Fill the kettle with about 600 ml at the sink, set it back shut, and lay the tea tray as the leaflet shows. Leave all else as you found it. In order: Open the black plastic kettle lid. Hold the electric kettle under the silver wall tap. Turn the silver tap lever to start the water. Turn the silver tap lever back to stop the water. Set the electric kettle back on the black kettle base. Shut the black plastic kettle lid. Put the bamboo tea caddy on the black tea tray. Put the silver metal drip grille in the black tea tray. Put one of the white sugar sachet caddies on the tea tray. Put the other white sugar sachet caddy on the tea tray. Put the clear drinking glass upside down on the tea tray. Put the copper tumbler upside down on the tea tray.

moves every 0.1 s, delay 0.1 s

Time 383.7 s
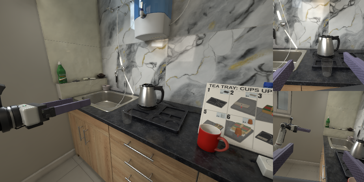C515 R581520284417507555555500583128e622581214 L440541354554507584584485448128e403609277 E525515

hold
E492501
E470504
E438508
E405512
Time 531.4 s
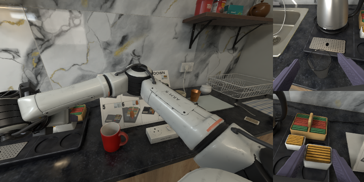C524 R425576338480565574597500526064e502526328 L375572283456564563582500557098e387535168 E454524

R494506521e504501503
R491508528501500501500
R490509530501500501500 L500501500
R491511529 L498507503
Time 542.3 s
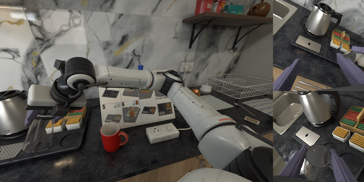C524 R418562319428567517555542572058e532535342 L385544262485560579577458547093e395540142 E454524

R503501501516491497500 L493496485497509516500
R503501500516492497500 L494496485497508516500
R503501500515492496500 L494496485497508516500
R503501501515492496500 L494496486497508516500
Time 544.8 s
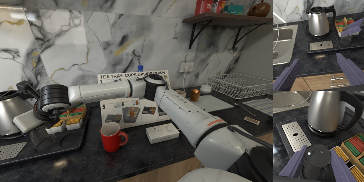C524 R400578328429564529538501593058e517539338 L380541250477557579596500528093e400542133 E454524

R498503503
R498501499
R498500496
R500500495
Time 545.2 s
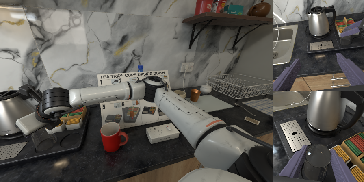C524 R399579329429564529538501593058e516539338 L380541250477557579596500528093e400542133 E454524

R502501496
R503501496
R504501499
R505501501
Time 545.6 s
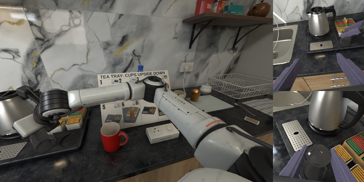C524 R400580327428564529538501593058e517539338 L380541250477557579596500528093e400542133 E454524

R504501503
R502501504
R501501505
R499501505
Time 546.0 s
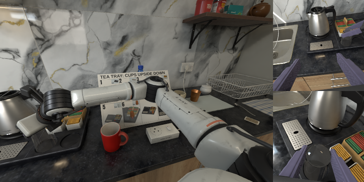C524 R401580328428564528538501593058e518540339 L380541250477557579596500528093e400542133 E454524

R497500503
R496499502
R496499501
R496499499
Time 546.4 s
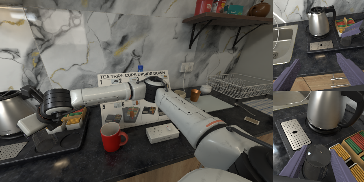C524 R400580329429565528538501593058e517540339 L380541250477557579596500528093e400542133 E454524

R498500498
R501501498
R503502498500500501520
hold
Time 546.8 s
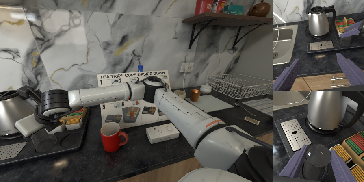C524 R400581328429564529538500593058e517540339 L380541250477557579596500528093e400542133 E454524

hold
hold
hold
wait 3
R504489499e502492500
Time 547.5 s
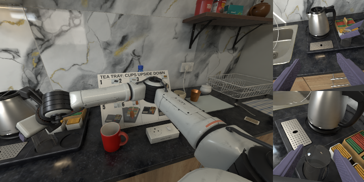C524 R400581328429564529538501593078e517540339 L380541250477557579596500528093e400542133 E454524

R508478497e507484501
R512472495
R514470495
R519467497
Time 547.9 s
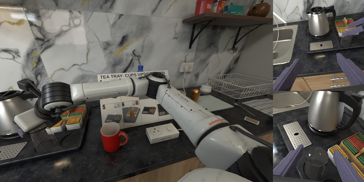C524 R404571327429564529538501593078e521534339 L380541250477557579596500528093e400542133 E454524

R526468501500502500500
R535475512500505500500
R541482522500506499500
R545487528500507499500
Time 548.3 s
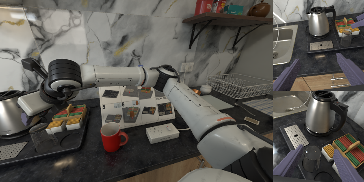C524 R417559330430564532542501591078e533529341 L380541250477557579596500528093e400542133 E454524

R545488530500508499500e541497504
R545488530500509499500e540496501
R546489530500509499500e541501500
R546488530500508500500e541504498
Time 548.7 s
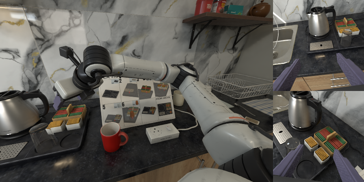C524 R437553342435564540553500585078e551529342 L380541250477557579596500528093e400542133 E454524

R546488529500508500500e539502495
R546488528500508499500
R546489528500508499500
R547489527499509499500
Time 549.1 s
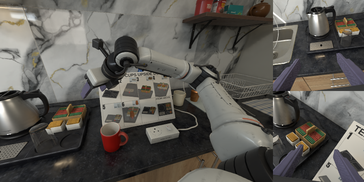C524 R457548355440564548562500578078e568531340 L380541250477557579596500528093e400542133 E454524

R548489526500509499500
R549489525500509500500
R549490524500509500500
R549490524500509499500
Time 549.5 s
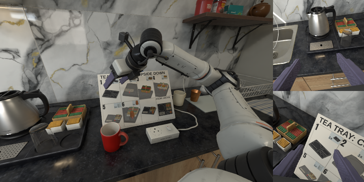C524 R479543366447564555572501569078e582536334 L380541250477557579596500528093e400542133 E454524

R550490523500509499500
R551491522500509500500
R551491521500510500500
R551492520500510500500
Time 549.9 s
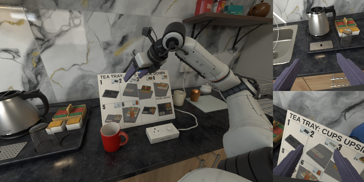C524 R501539376454564562581500559078e593541328 L380541250477557579596500528093e400542133 E454524

R552492519501509499500
R553493518501509499500
R552495518500509500500
R552499519500510500500e513511487
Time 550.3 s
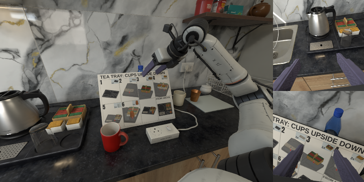C524 R524535384463564568588500548078e601545321 L380541250477557579596500528093e400542133 E454524

R552502520500509500500e511513488 Le500499499
R551504520500509500500
R551508520500509500503
R550512520500509499500
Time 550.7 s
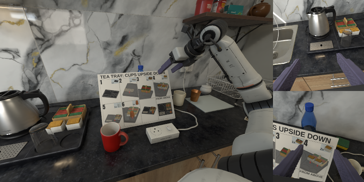C524 R547536393473564572594501535078e606551315 L380541250477557579596500528093e400542133 E454524

R549514521500508499500
R548517521500508500500e509512486
R547521520500508500500e508513486
R546524520501507500500e508511485
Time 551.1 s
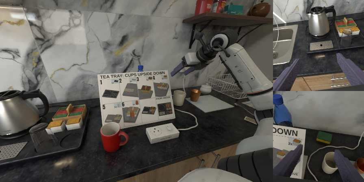C524 R569543402482564574597500524081e610556309 L380541250477557579596500528093e400541133 E454524

R544526520501507500503e507510486
R543527520500507500500
R542527521500506500500
R543529520500507499500
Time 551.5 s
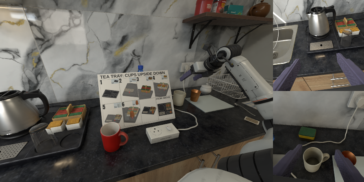C524 R588555411489564576599501514084e613559304 L380541250477557579596500528093e400542133 E454524

R542529520500507499500
R541528519500506500500e500505498
R539526518501506500503e499504501
R531521515501505500500e499501502
